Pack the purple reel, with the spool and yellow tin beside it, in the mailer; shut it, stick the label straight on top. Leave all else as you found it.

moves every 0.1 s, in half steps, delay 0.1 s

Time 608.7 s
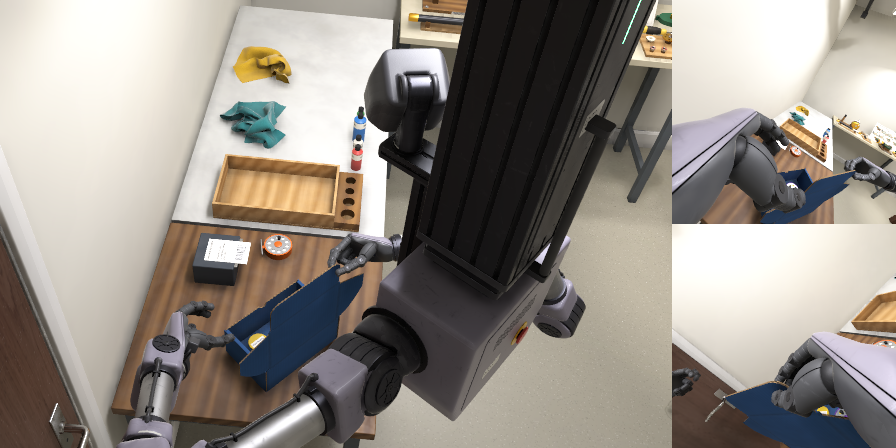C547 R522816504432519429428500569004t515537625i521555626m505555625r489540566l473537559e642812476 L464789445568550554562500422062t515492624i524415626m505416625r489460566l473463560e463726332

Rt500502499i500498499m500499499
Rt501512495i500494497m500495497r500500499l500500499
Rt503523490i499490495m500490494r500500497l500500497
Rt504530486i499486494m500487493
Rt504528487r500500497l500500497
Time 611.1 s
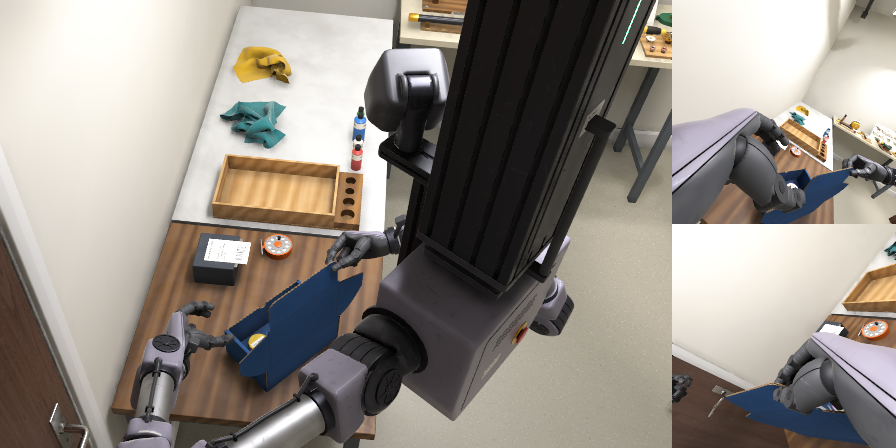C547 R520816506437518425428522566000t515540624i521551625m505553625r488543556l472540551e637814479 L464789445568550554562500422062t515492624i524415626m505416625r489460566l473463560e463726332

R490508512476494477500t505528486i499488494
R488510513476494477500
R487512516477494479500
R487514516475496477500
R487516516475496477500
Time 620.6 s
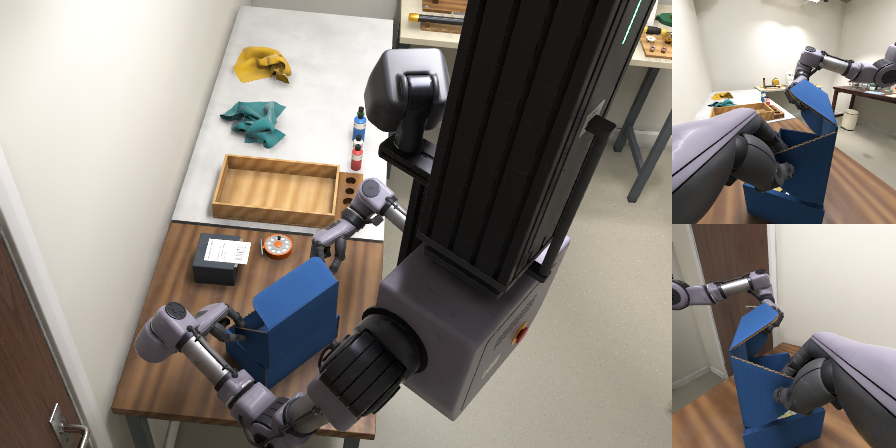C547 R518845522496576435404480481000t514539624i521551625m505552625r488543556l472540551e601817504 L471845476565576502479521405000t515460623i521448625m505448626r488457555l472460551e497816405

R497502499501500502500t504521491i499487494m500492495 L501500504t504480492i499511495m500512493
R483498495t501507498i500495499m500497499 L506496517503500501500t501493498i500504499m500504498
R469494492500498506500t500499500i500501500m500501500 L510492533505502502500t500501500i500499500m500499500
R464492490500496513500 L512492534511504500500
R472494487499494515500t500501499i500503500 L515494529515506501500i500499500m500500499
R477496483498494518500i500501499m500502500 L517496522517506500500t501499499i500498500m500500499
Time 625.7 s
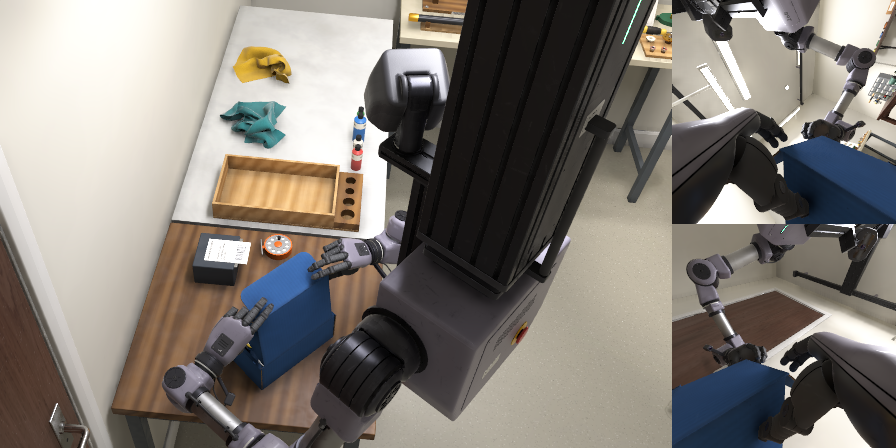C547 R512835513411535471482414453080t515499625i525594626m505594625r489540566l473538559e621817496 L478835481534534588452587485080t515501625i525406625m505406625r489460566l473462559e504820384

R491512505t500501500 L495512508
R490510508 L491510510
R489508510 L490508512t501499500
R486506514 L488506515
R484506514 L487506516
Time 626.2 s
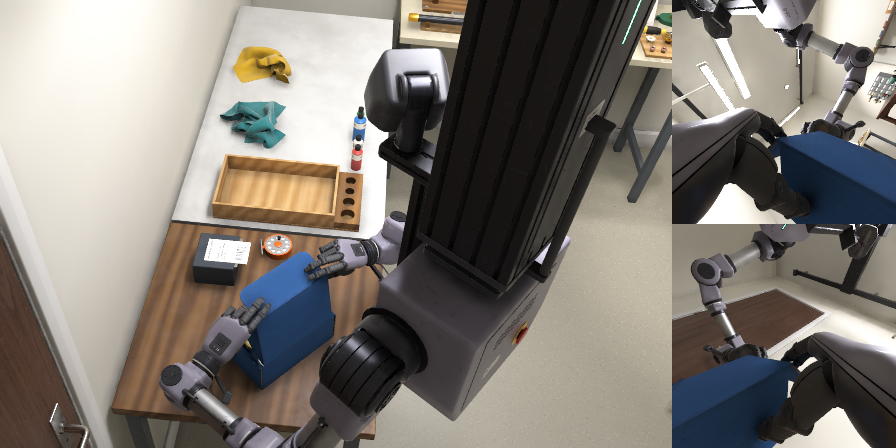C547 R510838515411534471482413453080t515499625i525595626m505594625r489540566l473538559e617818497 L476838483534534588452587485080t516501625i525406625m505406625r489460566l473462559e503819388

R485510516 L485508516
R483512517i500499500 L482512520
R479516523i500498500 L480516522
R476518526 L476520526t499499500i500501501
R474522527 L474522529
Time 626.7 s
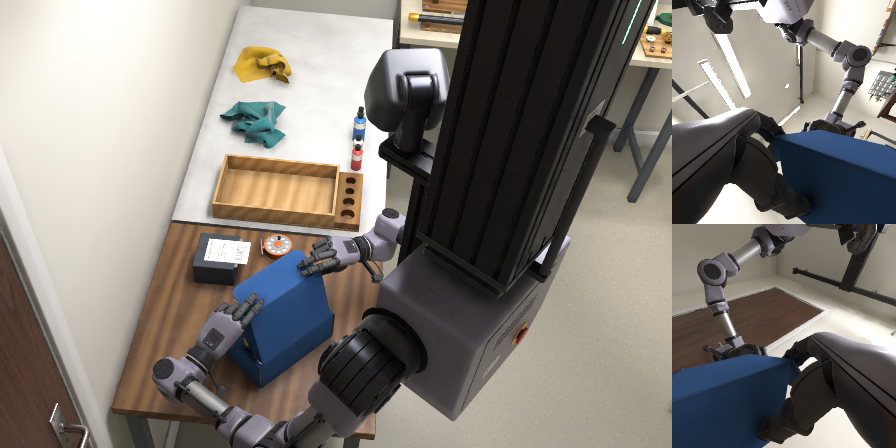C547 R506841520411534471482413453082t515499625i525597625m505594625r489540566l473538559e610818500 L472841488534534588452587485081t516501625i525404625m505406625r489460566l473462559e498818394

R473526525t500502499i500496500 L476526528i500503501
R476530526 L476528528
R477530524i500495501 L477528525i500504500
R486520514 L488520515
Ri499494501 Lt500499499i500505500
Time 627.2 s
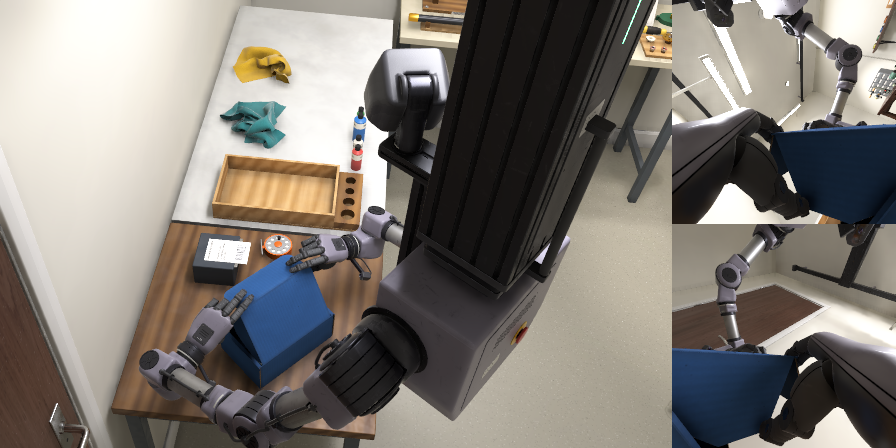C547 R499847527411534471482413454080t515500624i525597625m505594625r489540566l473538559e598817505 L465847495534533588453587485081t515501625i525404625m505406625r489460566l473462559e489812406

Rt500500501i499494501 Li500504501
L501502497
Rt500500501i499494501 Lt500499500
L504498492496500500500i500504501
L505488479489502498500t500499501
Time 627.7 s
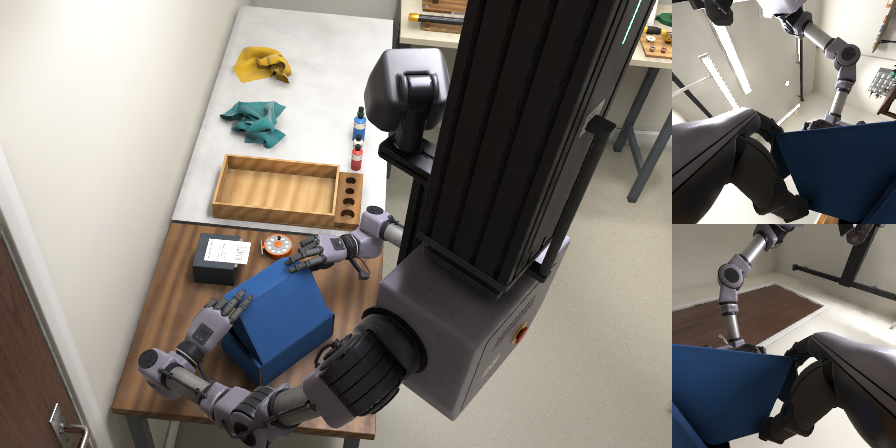C547 R499847527411534471482413454080t515499624i525595625m505594625r489540566l473538559e597816506 L465847495534534588453587485080t515501624i525405626m505406625r489460566l473462559e487811408

L512488464479502495500
L521500454467502491500i500502500
Ri499494501 L528512449457504488500
L528518449453504488500t500501500i500501499
L526518450455504489500t500501500i500498499
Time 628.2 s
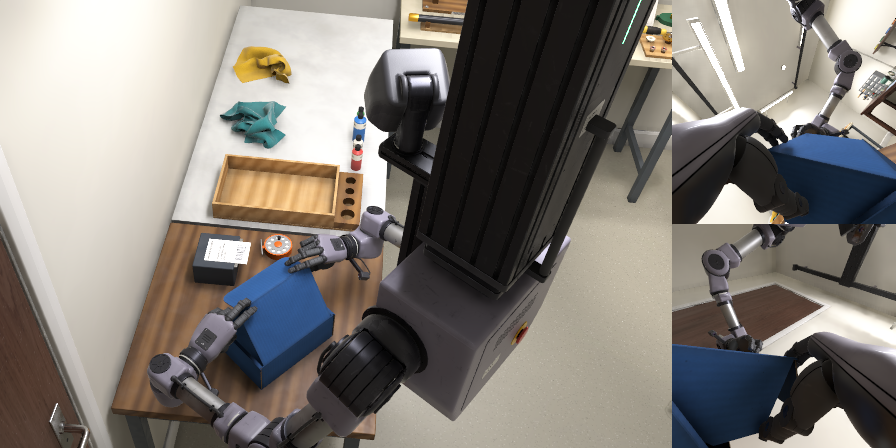C547 R499847527411534471482413454080t515499625i525594626m505594625r489540566l473538559e597816506 L470848485539553575458583463079t515500625i525409626m505403625r489460566l473462559e496817395

L528522449453504488500i500497500
R508494504t500501500 L522520460459504487500
R520478514 L510524475467502491500i500499500
R517460528499496498500 L503522490479502495500
R493442539493490494500i500497500 L500512500
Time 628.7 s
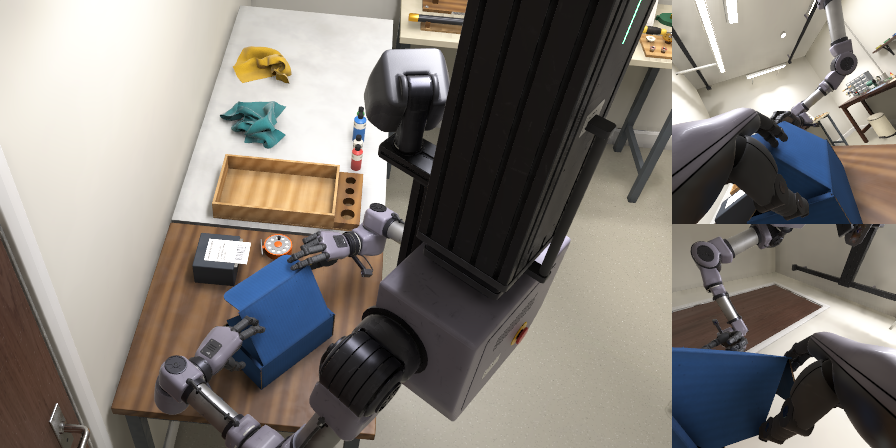C547 R501845529411535471482413454078t515499625i524590626m505594625r489540566l473538559e599816506 L475854474547572551464569437081t515501624i525406626m505404625r489460566l473462559e502819388

R461434538490484489500i500503499 L496504501496500500500
R439438525486482486500i500505499 Lm500503501
R430450500484482485500
R429464471484480485500
R434476448486480484500 Lm500504500
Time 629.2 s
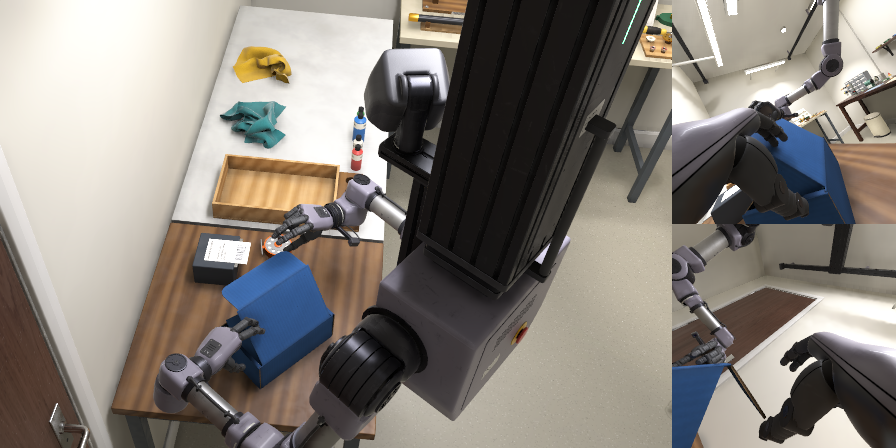C547 R489831533420540454478411460080t515500625i525593625m505594625r489540566l473538559e588812514 L475855474548573549464567435081t515501624i525406625m505404626r489460566l473462559e502819389

R434484437486482486500t501501500
R442494436489486487500 Lm500504500
R450498444490490491500 L501502502
R461506459493494494500 L500504504
R478524476498496494500 L498506507
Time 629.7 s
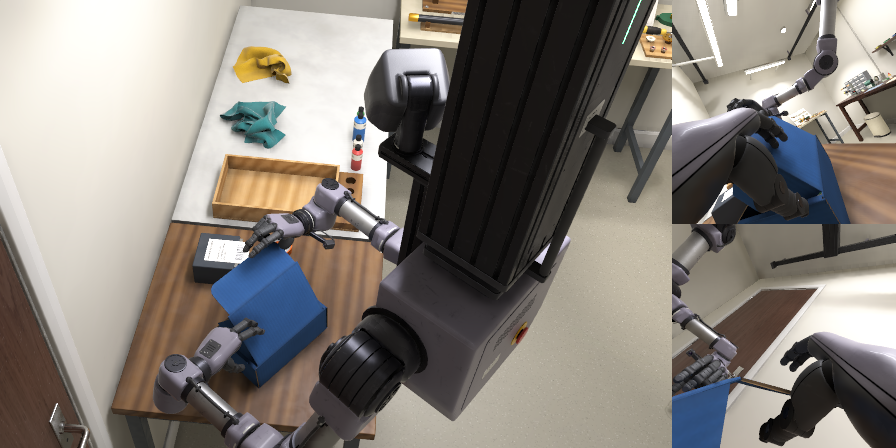C547 R475828519432543440473410466081t514498624i525594625m505594625r489540566l473538559e573810509 L474855473548573549464567435079t515501624i525406625m505408625r489461565l473462559e502819389

R488542485497500492500t502503501 L500510513m500500501
R491550493498504488500t503503501 L500510517494502500500m500499501r500499502
R487554494498504482500t503504501 L497510520492504501500
R486552492498504477500 L495510521490504502500
R492548490497502475500 L495512521r500498503
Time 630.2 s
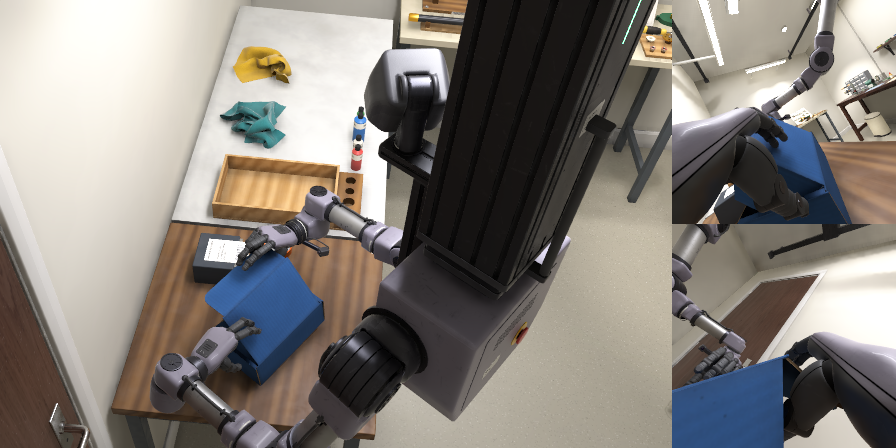C547 R473838517439548438464412468080t516499624i525594625m505594625r489540566l473538559e566807509 L472856475548573548464567435080t515501624i525406625m505406626r489461564l473462559e500818390

R498546484499502473500 L497512516492502501500m500501500
R501540480499502475500r500499500 L497510514492502503500
R506532481500502477500t500501500 L495508508492502503500
R506524483499502481500 L495508510l500500501
R503518486499502485500t499500500 L497508510494500500500m500498501r500500499
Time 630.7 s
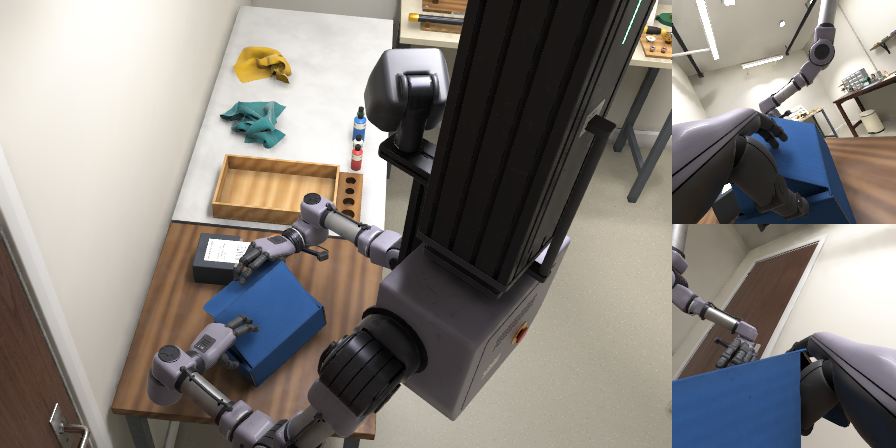C547 R473847514450558436447421469078t516501625i525594625m505594625r489540566l473538559e564807508 L471858477548575545462564433079t515501624i525406625m505408625r489459567l473462559e498818395

R500518489500500489500t500499500 L496512512492500501500
R498516494 L496512512492500501500m500496502
R495514498t500499500 L494514513492500501500
R494510500 L494516513492500501500m500495502
R492508503r500500501 L495518515492500503500m500495502
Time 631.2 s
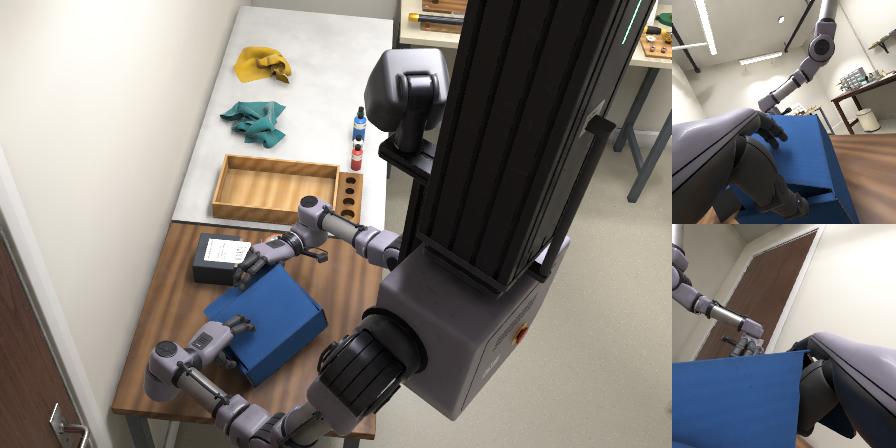C547 R473851513454560435443423470080t515499624i525594625m505594625r489540566l473538559e562806508 L469859478548577542462562431079t515501624i525406625m505408625r489459566l473462560e497817398

R491506505t501500500 L495518515491500503500m500494502
R492504507 L499518513
Lm500495502
L505512509494498500500
hold
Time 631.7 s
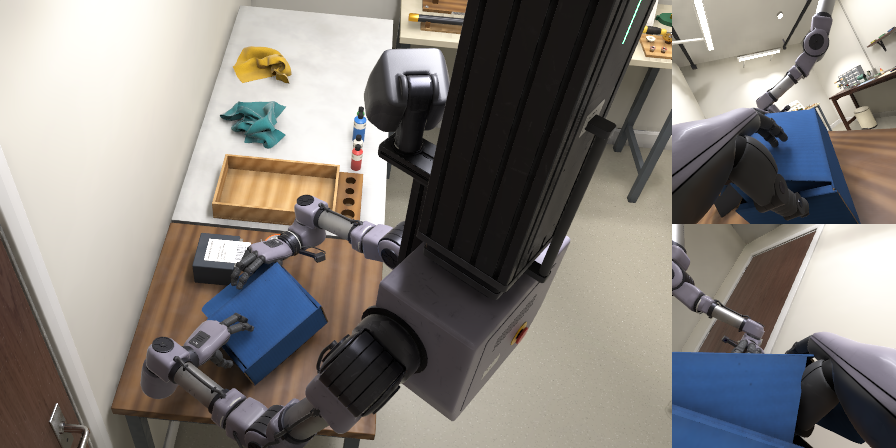C547 R472852515453560435444423470081t515499624i525594625m505594625r489540566l473538559e559803511 L467861480548578540461560430080t515501624i525406625m505405625r489459566l473462560e495815401

hold
R504500499504502505500 L509508507496498508500
R509496501507500512500 L514502508499496515500
R514496503507498514500t500502500 L518500508501496519500
R512496504506498517500 L518496508501496519500
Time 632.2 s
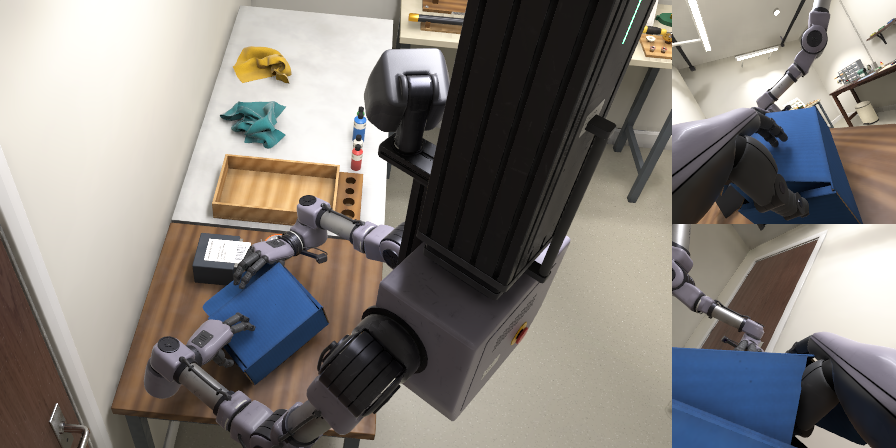C547 R473851515450558435449420468081t515499624i525594625m505594625r489540567l473538559e560804511 L468860480542580542458558430081t515501624i525406625m505404626r489459566l473462560e497817400

R512496504504498518500 L517496506501498519500m500498501
R515496505506498517500t500501501 L517496505502498518500
R517496505506498517500r500499499 L516496503502498518500
R518496504504498518500 L517496505502498518500m500501500
R518498504504500518500 L517496505504498518500
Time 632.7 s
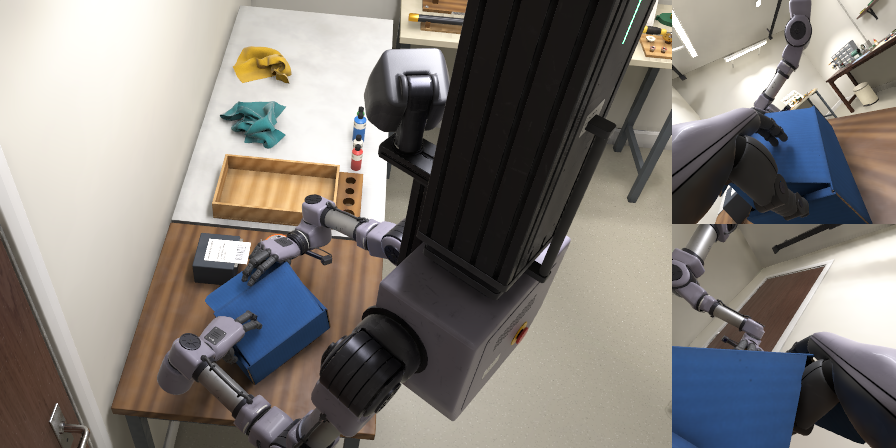C547 R477849516443551435463414464080t515500625i525594625m505594625r489540567l473538559e561803513 L472859481528585545451553431082t515501624i525406625m505402627r489459566l473462560e506820397

R518498504504500518500 L515496505504498518500m500503499
R518498504504498518500 L517498505502498518500
R519498506504498518500t500500499 L517496505503498520500m500503499
R518498504504500518500r500500499 L516498503505498519500
R520498501506500515500 L516498503504500518500
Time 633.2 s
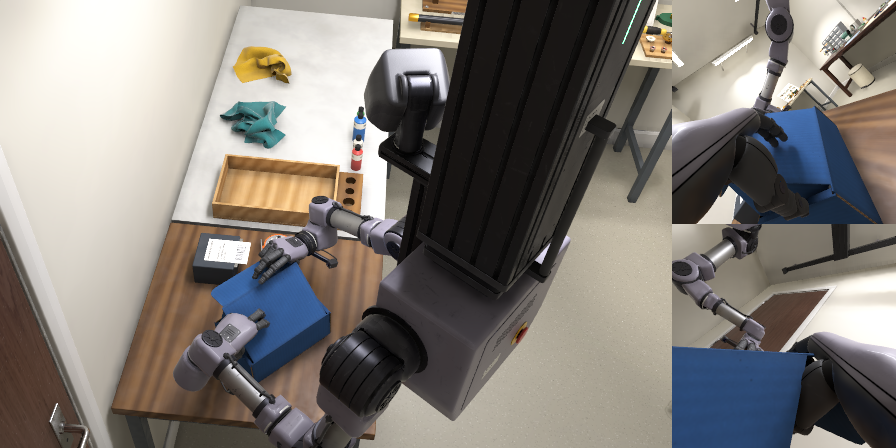C547 R482848517436543436479411461079t515500625i525594625m505594625r489540566l473538559e562802515 L475858482513586549444547432080t515501624i525406625m505405625r489459566l473462560e515822396

R516496498507498514500t499499500 L513498500506500515500
R514492497509498512500 L508496499507500512500
L503498497505500507500
L502500499
R498498501
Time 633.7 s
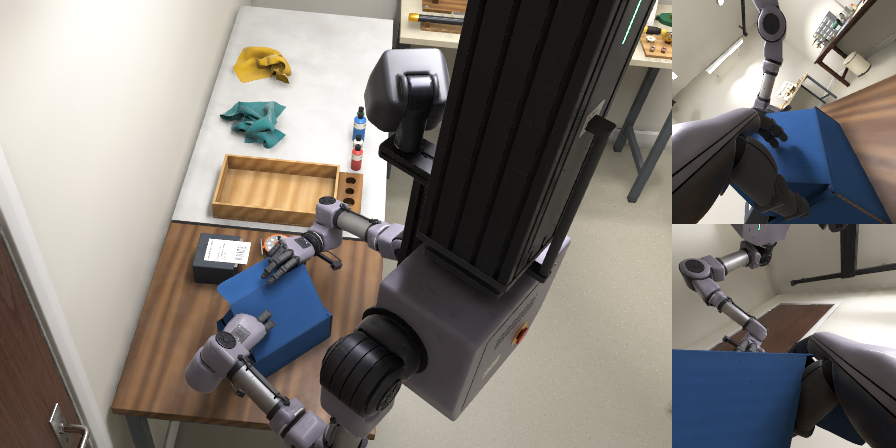C547 R485847516432540438488411456081t514499624i525594625m505594625r489540566l473538559e567805514 L477857482504585553439544434080t515501624i525406625m505406625r489459566l473462560e522822395

Rt500501500
Lm500499500
Rt501501500
Rr500500501
R501500504
R507500512t500501501 Lm500500501
R510496522500502500500
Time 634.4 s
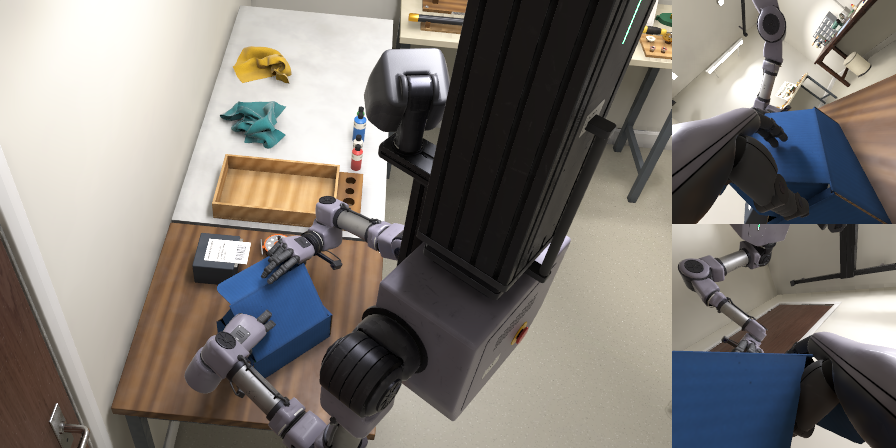C547 R485846517432539438488411456080t515499624i525594625m505594625r489540566l473538559e567805514 L477857482504585553439544434080t515501624i525406625m505405625r489459566l473462560e522822395

R512494527
R512492527502504499500r500500499 Lm500501500
R510490528503508501500
R514492527503512503500t500499499 L500500500
R517492530504516505500
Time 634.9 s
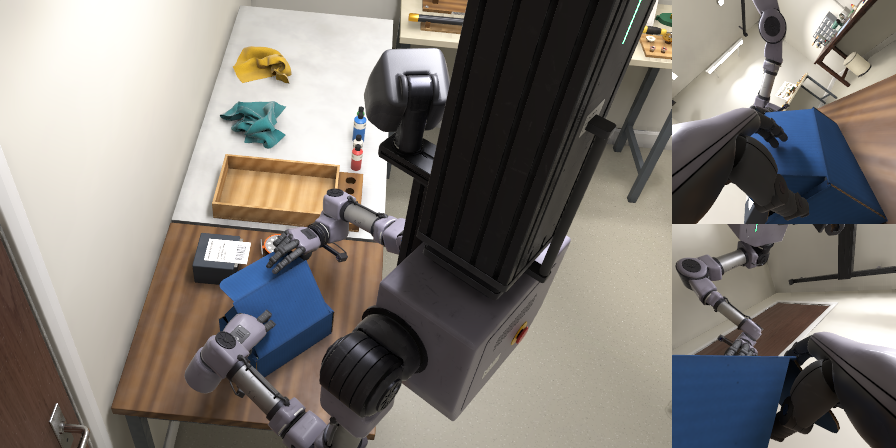C547 R488844524429539441487411456079t515500625i525594625m505594625r489540566l473538559e570805517 L477857482504585553439544434080t515501624i525406625m505406626r489459566l473462560e522822395

R522494530504518505500
R527496528505522507500
R534500530505524509500
R541502530505526509500
R541502532507528508500 L499494492499500498500
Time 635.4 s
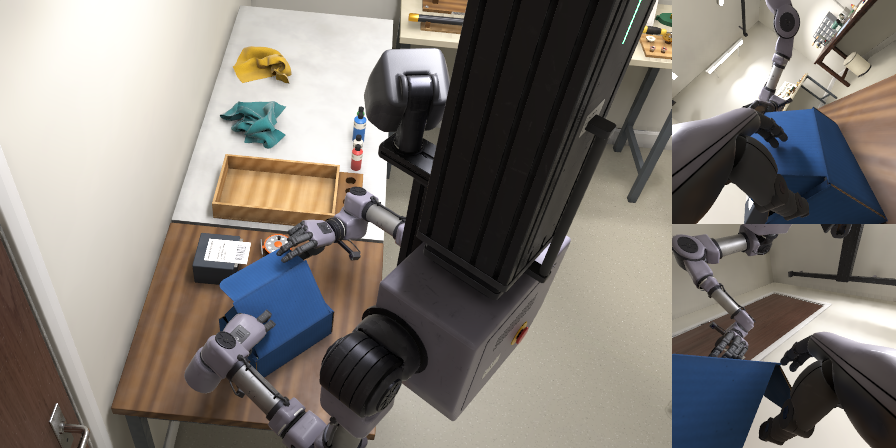C547 R495843532418538457484412455080t515499624i525594625m505594625r489540566l473538559e584810515 L477857482504585553439544434080t515501624i525406625m505406626r489459566l473462560e522822395

R546502532507532508500 L499480475500502496500
R537486531507522506500 L495478468499504485500
R518458525504502499500 L487486477499506473500
R496428525503486490500 L479494491497508463500
R487414524503478486500 L478498493496510461500
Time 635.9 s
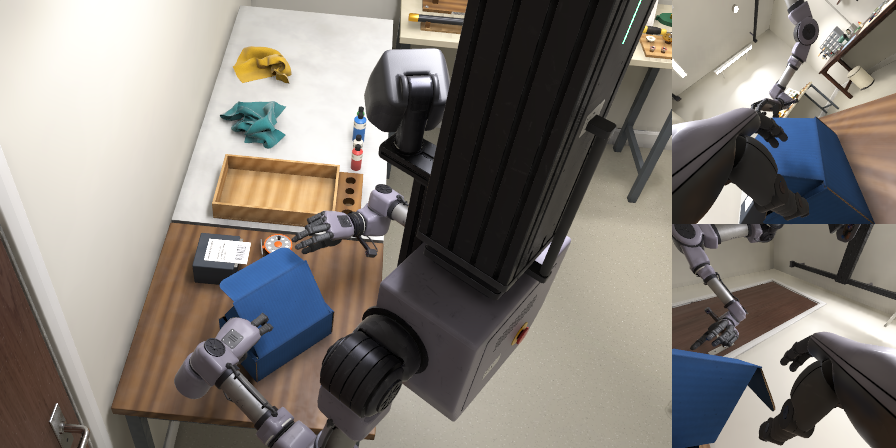C547 R502838540412537471479414453080t515499624i525594625m505594625r489540566l473538559e600813514 L476854477517584552443551436080t515501624i525406625m505406626r489459566l473462560e516822390

R477416519505476483500 L480502492496510461500
R458424513506474481500 L481502494496510461500
R434444501505476483500 L477506502496508465500
R418464492503478484500 L473516514493506475500
R414482487503480486500 L475516518495504487500
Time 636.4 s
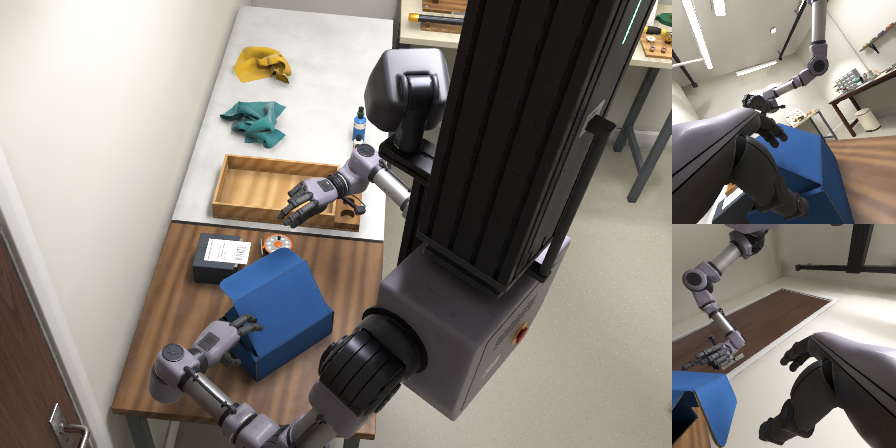C547 R492820542426551456478420445080t515499624i525594625m505594625r489540566l473538559e589807522 L472855477548575546458566437080t515501624i525406625m505406626r489459566l473462560e500818393

R420490487504484488500
R440492488504488492500
R472496493500494496500 L502500499498500501500
hold
hold
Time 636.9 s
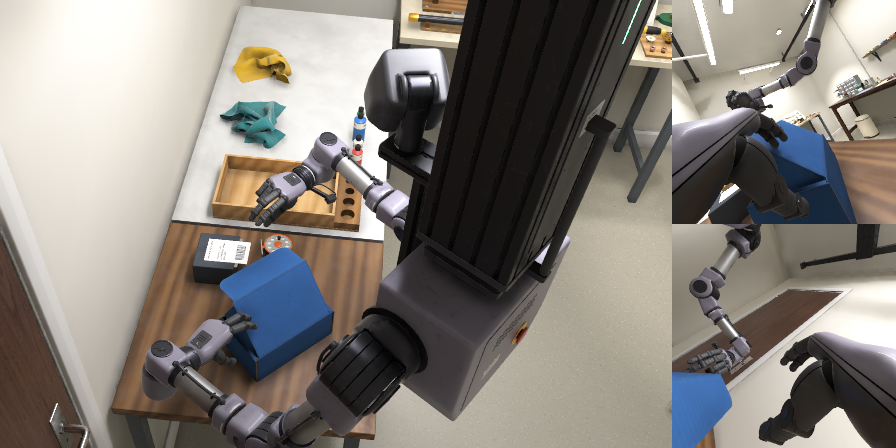C547 R478818540436557449478422441080t515499624i525594625m505594625r489540566l473538559e567798524 L470856478551574544459566437080t515501624i525406625m505406626r489459566l473462560e495816398

hold
R517516506491506499500t500505500i500496500m500496500
R536532512482510498500t500509500i499493500m500493500
R551548517475512496500t500511500i499490500m500490500
R553552521471514498500t500511500i499489500m500490500
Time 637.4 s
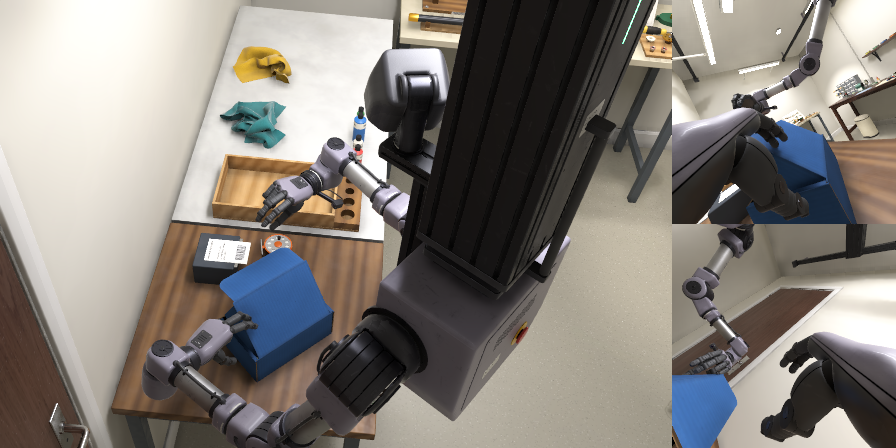C547 R483822541434553447475418449068t515505624i524588625m505589625r489540566l473538559e571800524 L470856478551574544459566436080t515501624i525406625m505406626r489459566l473462560e495816398

R554554520467516497500t500511500i499489500m500489500
R557554515466518495500t500511500i499489500m500489500
R554554508466518495500t500509500i500495500m500490500
R547554500467516497500t500502500i500495500m500495500
R526546490476512498500t500502500i500497500m500497500
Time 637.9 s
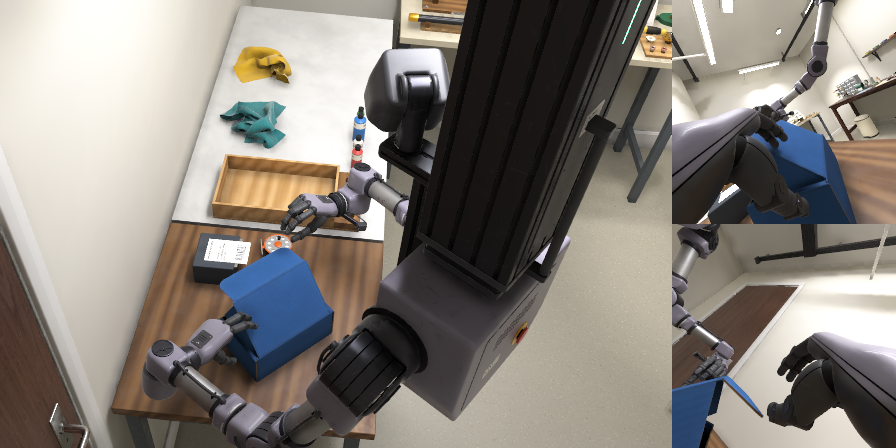C547 R496835545427540444466408478037t515521624i523574625m505573625r489540566l473538559e582804525 L470856478551574544459566436080t515501624i525406625m505406626r489459566l473462560e495816398

R502534482487508499500i500499500
R481522477493504498500t501509499i500496499m500495499r500500498l500500499 L498500501
R475518477t500501500i500499500m500499500r500500501l500500501
R471514479t500503500i500498500m500498500r500500501l500500501
R474510482t499497501i500501501m500502501
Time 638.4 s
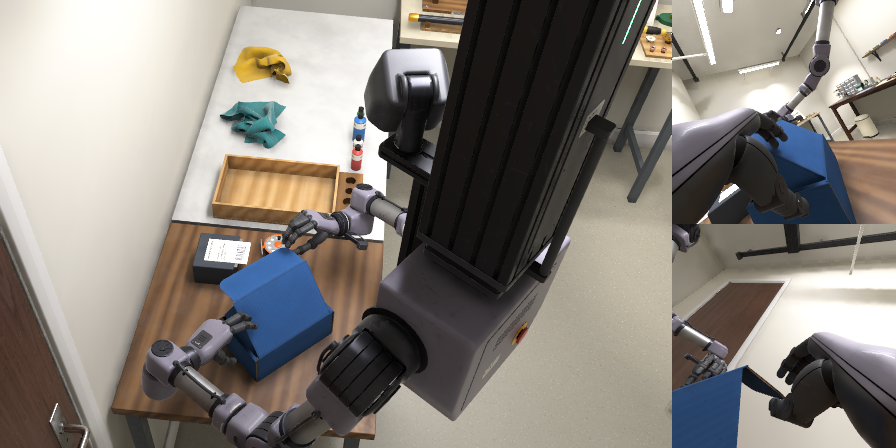C547 R495843540425535444465407489029t515525624i523570625m505569625r489540566l473538559e581806522 L470856478551574544459566436080t515501624i525406625m505406626r489459566l473462560e495816398

R483506489
Ri500501500
hold
R500500500
Rt500503500i500498500m500497500 L499498496t500499500i500502500m500501500
